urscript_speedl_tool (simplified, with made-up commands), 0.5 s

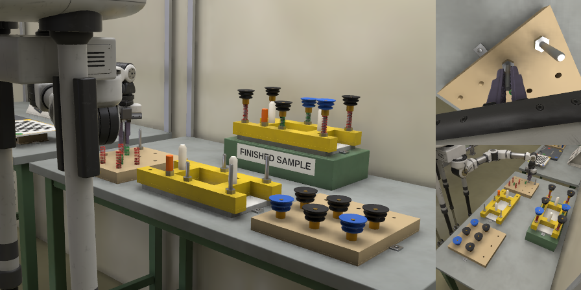R -303 366 1775, 0 100 0, 92 0 39, 10. Base. Camera 407, 0 21 98, 100 -2 0

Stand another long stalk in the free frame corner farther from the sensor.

speedl(in_tool([0.000, -0.001, -0.042, 0.00, 0.00, 0.00]), a=5)
rq_move(255)
set_base([0.000, 0.000, 0.000])
